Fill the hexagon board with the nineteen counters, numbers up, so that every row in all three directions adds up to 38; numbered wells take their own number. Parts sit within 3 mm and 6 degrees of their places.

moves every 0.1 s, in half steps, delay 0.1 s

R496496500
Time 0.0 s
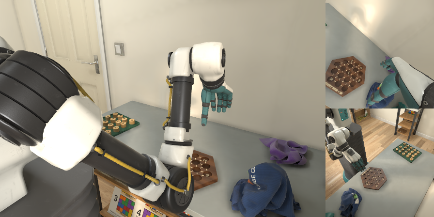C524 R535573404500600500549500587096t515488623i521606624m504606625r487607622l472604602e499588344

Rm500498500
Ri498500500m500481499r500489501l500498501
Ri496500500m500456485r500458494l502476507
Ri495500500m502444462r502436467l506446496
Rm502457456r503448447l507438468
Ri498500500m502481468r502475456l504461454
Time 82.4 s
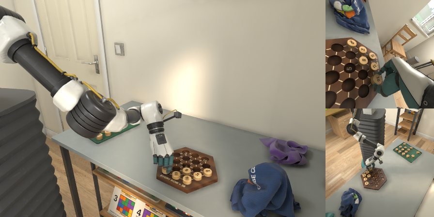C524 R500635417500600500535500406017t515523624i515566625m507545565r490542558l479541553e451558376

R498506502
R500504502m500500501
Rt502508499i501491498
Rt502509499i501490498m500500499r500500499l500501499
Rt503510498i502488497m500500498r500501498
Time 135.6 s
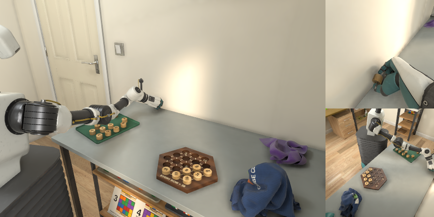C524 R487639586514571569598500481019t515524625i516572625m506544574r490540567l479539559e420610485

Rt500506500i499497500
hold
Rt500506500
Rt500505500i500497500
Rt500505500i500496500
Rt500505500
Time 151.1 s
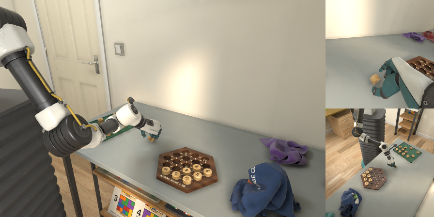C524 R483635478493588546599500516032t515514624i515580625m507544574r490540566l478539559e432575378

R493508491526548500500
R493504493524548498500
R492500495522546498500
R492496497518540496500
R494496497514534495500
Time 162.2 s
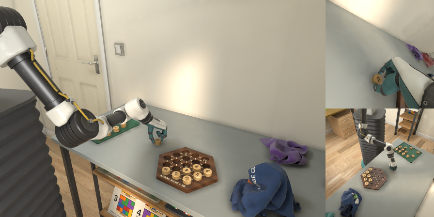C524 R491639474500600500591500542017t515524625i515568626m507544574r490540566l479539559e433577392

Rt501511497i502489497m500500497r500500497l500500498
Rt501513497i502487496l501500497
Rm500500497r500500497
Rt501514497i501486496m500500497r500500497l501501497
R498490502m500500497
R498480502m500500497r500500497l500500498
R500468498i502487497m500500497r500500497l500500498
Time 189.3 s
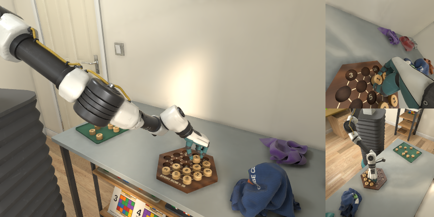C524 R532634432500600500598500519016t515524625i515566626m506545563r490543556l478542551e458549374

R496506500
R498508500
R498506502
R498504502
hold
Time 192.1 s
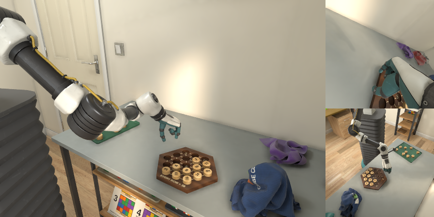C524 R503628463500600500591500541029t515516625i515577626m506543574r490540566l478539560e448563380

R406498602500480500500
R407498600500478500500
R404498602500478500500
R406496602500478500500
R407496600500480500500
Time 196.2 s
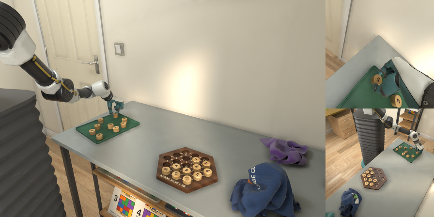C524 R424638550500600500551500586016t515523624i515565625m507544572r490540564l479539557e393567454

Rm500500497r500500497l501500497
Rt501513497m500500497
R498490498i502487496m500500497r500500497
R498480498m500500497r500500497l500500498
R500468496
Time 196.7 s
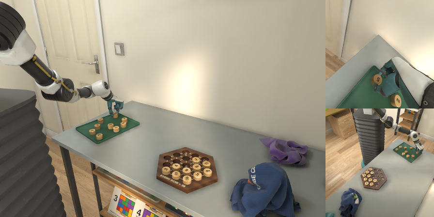C524 R424638550500600500551500586016t515524624i515565626m507544568r490540560l480539554e393567454

R503456490500502498500m500500497r500501497l500501498
R514454477500506498500
R528458460500510500500
R546470438500516500500t502513497m500501498r499501499l500501499
R564480417500520500500
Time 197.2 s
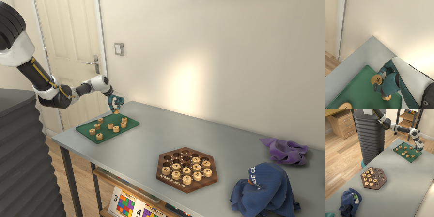C524 R429628543500600500556500583016t515524624i515565625m507544564r490541557l479540552e393574446

R575490402500524500500
R584494391498528500500r500502499l500501499
R587496387498530500500
R589496386500530500500
R587498385500530500500
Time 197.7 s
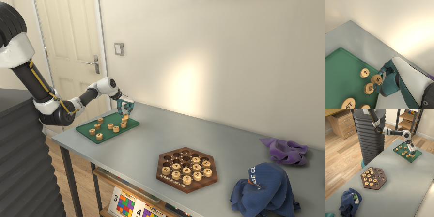C524 R450627517500600500574500568016t516524624i515565625m507545563r490543556l478542551e403583426

R587496385500530500500
R589496384498530500500
R589496386498530500500
R589498386498530500500
R589498386500530500500
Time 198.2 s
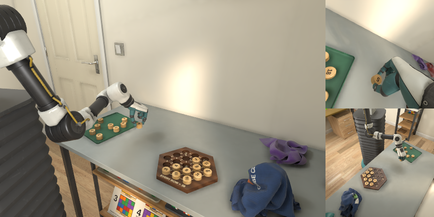C524 R469627492500600500587500549016t516524624i515565625m507545563r490543556l478542551e417584407

R589496386500530500500
R589496386498530498500
R587496387498530500500
R589498388498530500500
R589498388500530500500
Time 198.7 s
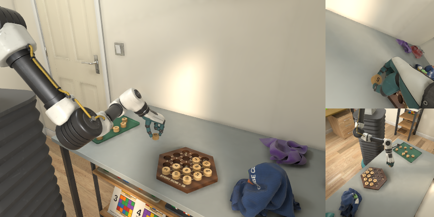C524 R494627462500600500597500524016t516524624i515565625m507545563r490543556l478542551e443568380

R589498386500530498500
R584500391500528500500
R580502399498526500500
R568502414498522500500
R555502431500518500500
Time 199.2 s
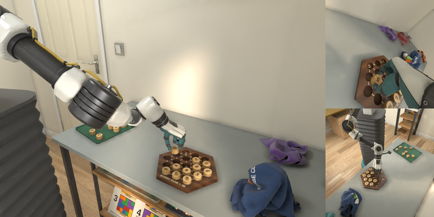C524 R512628438500600500600500503016t516524624i515565625m507545563r490543556l478542551e457548370

R539502449500514500500
R530500463500512500500
R518500474498508498500
R512500483498504498500
R505504490
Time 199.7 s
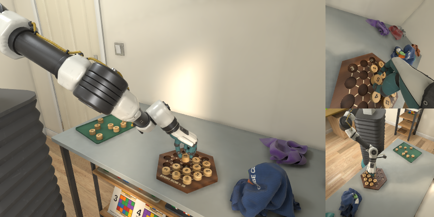C524 R521630427500600500600500493016t516524624i515565625m507545563r490543556l478542551e461539368

R502508496
R500512498
R498514500500502500500
R496510502
R496504502
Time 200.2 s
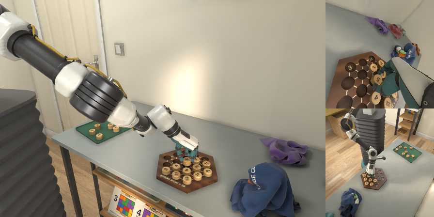C524 R522633427500600500600500492016t516524624i515565625m507545563r490543556l478542551e459543368

R498500502
hold
hold
R498496500
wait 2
R498498502
R498500502
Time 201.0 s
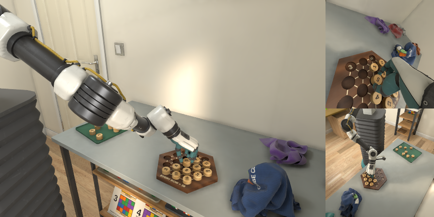C524 R522634427500600500600500492016t516524624i515565625m507545563r490543556l478542551e458546368

R498504502
R498506500
R498508500
R498508500
R498506500
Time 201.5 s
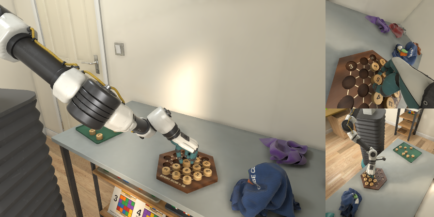C524 R522635427500600500600500492016t516523624i515565625m507545563r490543556l478542551e456548369

R498502502
hold
hold
hold
hold
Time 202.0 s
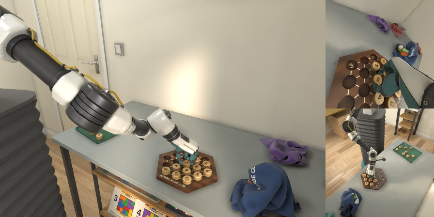C524 R522637427500600500600500492016t516523624i515565625m507545563r490543556l478542551e455550369

hold
hold
R498498504
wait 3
Rt501507499i501494499
R498496502500502500500t500499500i500499500
R498494502t500498500i500502500
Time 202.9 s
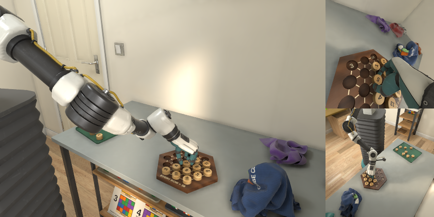C524 R522637427500600500600500492016t515524624i515565625m507545563r490543556l478542551e455551369

R498492502t500496500i500504500
R500486500t500492500i500511500m500499503r500499502l500499501
R500478500m500499506r500497503l500498505
R500470500t500497500r500498506l500499504
R498468502m500500506r500499504l501498504
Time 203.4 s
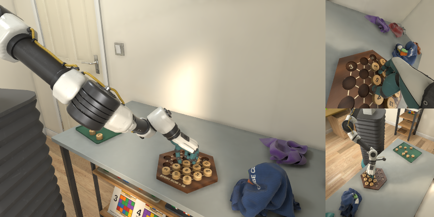C524 R522634427500600500600500491030t515515624i515576626m507544567r490541558l478540553e457546369

R493470507m499500506l501499504
R487474513r500500502l501499504
R473480528i500499500r500500502
R458486544500502500500m500500501r500500502
R442492567r500500502l500500501
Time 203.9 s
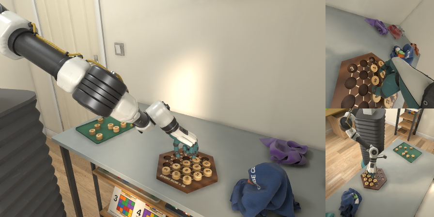C524 R519629430500600500600500491029t515516624i515577626m506543574r490541563l479539559e460542369

R426496584500502500500r500500502
R415498597500502500500r500500502
R410498602
R408498606500502500500
R406498606500504500500
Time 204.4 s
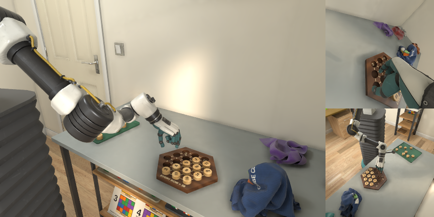C524 R500628451500600500599500489029t515516624i515577626m506543574r490541566l479539559e443569381

R406498606
R406498606
R410498604498502500500
R410498602
R408498602500502500500
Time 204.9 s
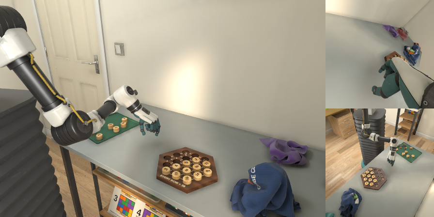C524 R478628477500600500599500487029t515516624i515577626m506543574r490541566l479539559e419583408

R408498602502502500500
R408502602500504500500
R408506602
R415510595
R422512585502502500500
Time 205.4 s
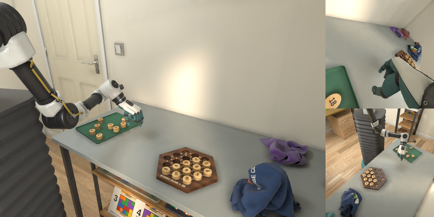C524 R456630501500600499599500485029t515516624i515577626m506543574r490541566l479539559e400581432

R437512569
R449510554
R464506537
R474504526
R480502518
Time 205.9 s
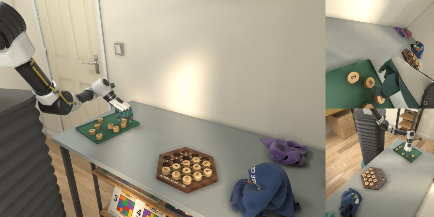C524 R444633515500600500599500484029t515516624i515577626m506543574r490541566l479539559e394576443

R487500511
R493500505
R496498502
hold
hold
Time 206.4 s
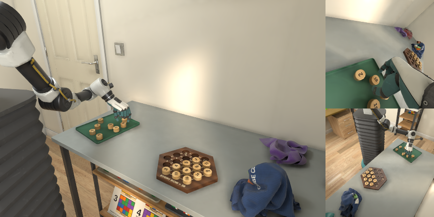C524 R441634518500600500599500484029t515516624i515577626m506543574r490541566l479539559e393574446

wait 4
R498498496
hold
R498496496
hold
hold
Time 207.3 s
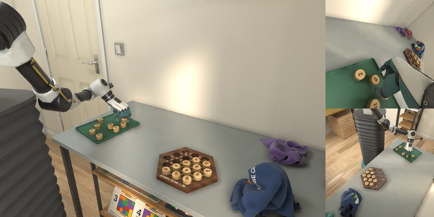C524 R441633518500600500599500484029t515516624i515577626m506543574r490541566l479539559e393574445

hold
R498508500t500505500i500494500
R498518498
R498520498t500505500i500493500
R500514500t500504500i500493500
R500508500t500504500i500493500
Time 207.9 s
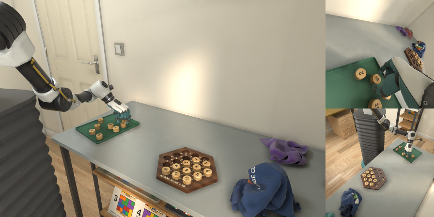C524 R441637518500600500599500484022t515521624i515571626m506543574r490541566l479539559e393574446

Rt500504500i500493499
Rt499500500i500497499
R496498498500498500500t500505499i500493498m500500499r500500499
Rt500511498i501489497m500500497r500500497l501500498
Rt501514497i502487497
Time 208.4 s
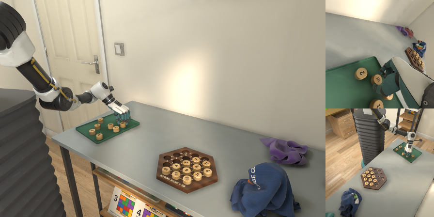C524 R441638518500600500599500484017t515522625i515565625m506543573r490541565l479539559e393574446

R498496500m500500497r500500497l501501497
Rt501514497i502487497m500500497r500500497l501500497
Ri501487496m500500497
R498492498m500500497r500500497l500500498
R498482498
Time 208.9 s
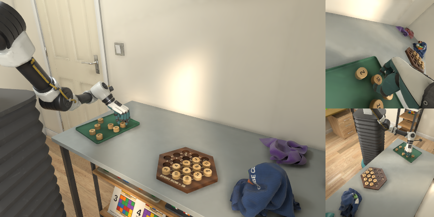C524 R441638518500600500599500485016t515523624i515565626m506544569r490540561l480539555e393574446

R500468496i502487496m500500497r500500497l500500498
R507456493
R520454482m500500497r500501498l500501498
R537460467
R559470449
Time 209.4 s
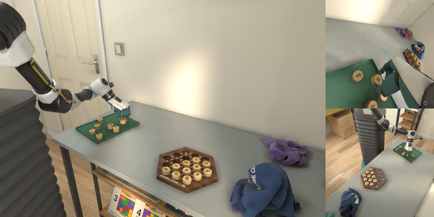C524 R443631517500600500599500485016t515523624i515565625m506544565r491540558l479539553e394575444

R578480433m500501498r499501499l500501499
R596486420
R607492411
R611496408m500501500r500501499l500501499
R611496406
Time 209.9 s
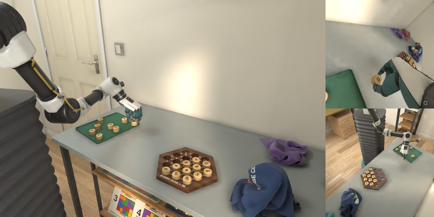C524 R463627501500600500599500484016t515523624i515565625m506545562r490542557l478541551e407581430

R613496406
R613496406
R611496408
R611494408
R611494408500502498500
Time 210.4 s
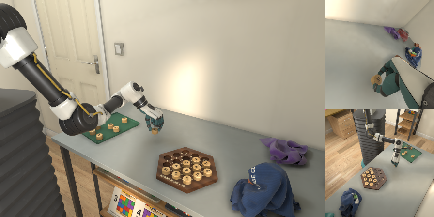C524 R491628478499600500599500485017t515523624i515565625m506545563r490543556l478542551e429579410

R611494408
R611498408
R611498408
R607500411
R598500419
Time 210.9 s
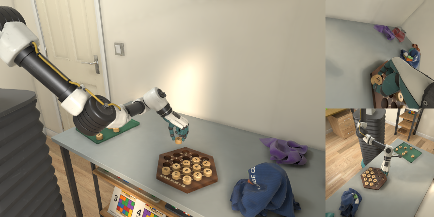C524 R521628454500600500599500484017t515523624i515565625m506545563r490543556l478542551e450563391

R583502431
R567502444
R550502456
R537500469
R524500478
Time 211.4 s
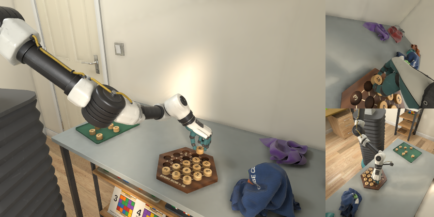C524 R538629440500600500599500484017t515523624i515565625m506545563r490543556l478542551e455558391

R513500487
R507504493
R500508496
R498512498
R496512500
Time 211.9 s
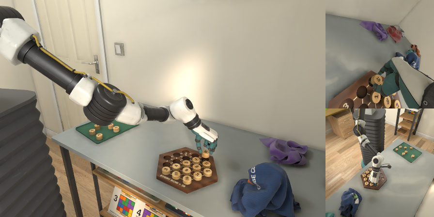C524 R543631437500600500599500484017t515523624i515565625m506545563r490543556l478542551e455559393

R498510502
R498504500
R498500500
hold
hold
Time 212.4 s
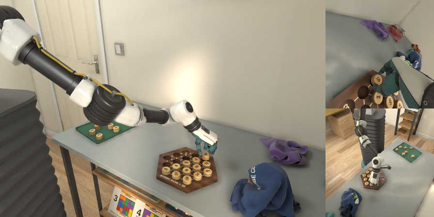C524 R543634437500600500599500484017t515523624i515565625m506545563r490543556l478542551e454560395

hold
hold
hold
R494494501
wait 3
R498496500
R498500500
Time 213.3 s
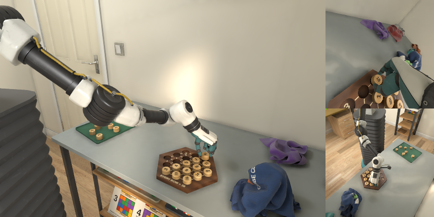C524 R542634437500600500599500484017t515523624i515565625m506545563r490543556l478542551e454560395

R496504500
R496506500
R496506500
R496506500
R496504500
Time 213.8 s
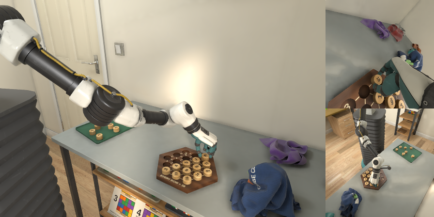C524 R542635437500600500599500484017t515523624i515565625m506545563r490543556l478542551e453561397

hold
R498498500
hold
hold
hold
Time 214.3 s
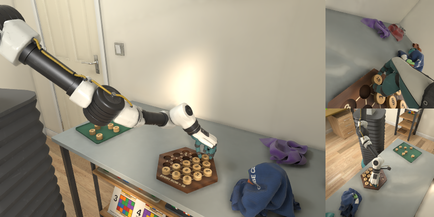C524 R543637437500600500599500484017t515523624i515565625m506545563r490543556l478542551e453561398

R496496500500498500500t500507499i501494499
R496494500t500499500i500499500
R496492500500498500500t500498500i500502500
R496490500t500496500i500504500
R498484500t500491500i500512500m500500502r500499502l500499501
R498476500t500492500m500498506r500497503l501497503
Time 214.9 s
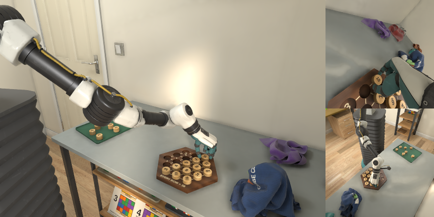C524 R542636437500600500599500485021t515521625i515567626m506545563r490543556l478542551e453561397

R498470500t500498500i500507500m500498507r500498506l500499504
R496468500m500499508r500499504l500499503
R492468503500498500500m500500506r500500503l501500506
R483472509500494500500r500500502
R464482519500484500500r500500502
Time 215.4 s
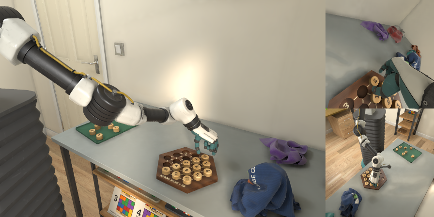C524 R542631437500600500599500485029t515516625i515577626m506543572r490540561l478540556e455558392

R447486531500474500500m500500501r500500502
R422492545500464502500r500500502
R402494557500454502500r500500502
R388498564500446500500r500500502
R379498567500442500500
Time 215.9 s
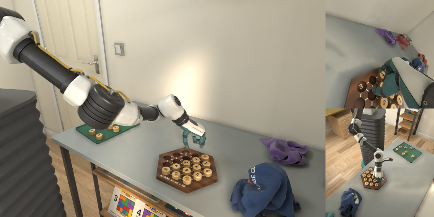C524 R528628445500600500600500508029t515517625i515577626m506543574r490540565l479540559e456555381

R375498569500442502500
R373498567500442502500
R374498565500440502500
R372498563502440500500
R370496556502440500500
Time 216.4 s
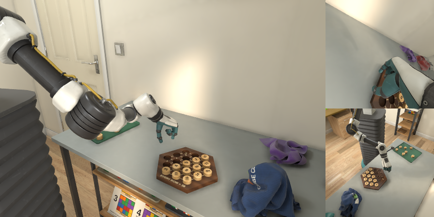C524 R499628461500600499584500554029t515517625i515577626m506543574r490540566l479540559e450559374

R369498552500442502500
R367498550500440502500
R367498548500440502500
R367498544500442500500
R366498542500442500500
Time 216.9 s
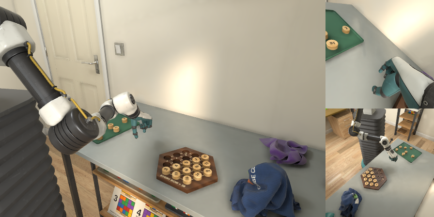C524 R464628474500600500544500590029t515517625i515577626m506543574r490540566l479540559e434573375

R364502538500442502500
R366506536500442502500
R375510531500446502500
R387512528500450500500
R406512521500458500500
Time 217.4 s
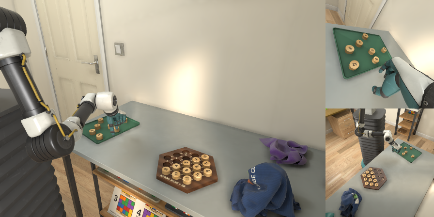C524 R433630483500600500499500600029t515517625i515577626m506543574r490540566l479540559e411585383

R422512517500468502500
R445510511500476502500
R459508508500482502500
R475504506500490500500
R484502505500494500500
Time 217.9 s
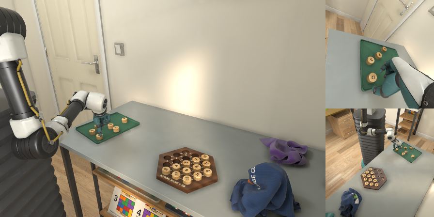C524 R418633486500600500476500597029t515517625i515577626m506543574r490540566l479540559e402587388

R490500503
hold
hold
hold
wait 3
R500500502
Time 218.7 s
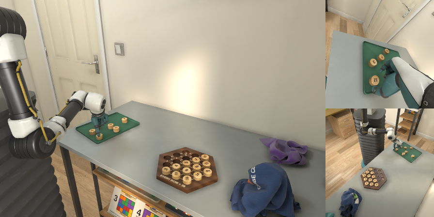C524 R416633486500600500474500597029t515517625i515577626m506543574r490540566l479540559e399588389

hold
hold
hold
R498508500t500505500i500493500
R498518500
R498522500t500505500i500493500
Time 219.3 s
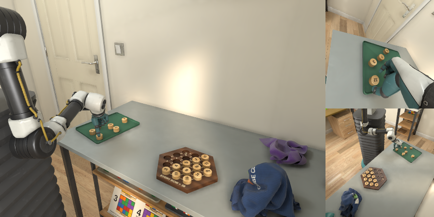C524 R416634486500600500474500597028t515517625i515576626m506543574r490540566l479540559e400588389

R498518500t500505500i500492500
R498510502t500504500i500493500
Rt500505500i500492500
R498500500t500503499i500495498
R498500500500502500500t500508498i501491497m500500498r500500499l500500499
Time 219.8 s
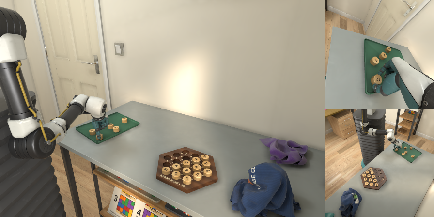C524 R416638486500600500474500597017t515523625i515566626m506543574r490540566l479540559e399588389

Rt501513497i502487496m500500497r500500497l500500497
Rt501515496i502487496
Rm500500497r500500497
Rt501514497i502487496m500500497r500500497l501500498
Rm500500497l501501498
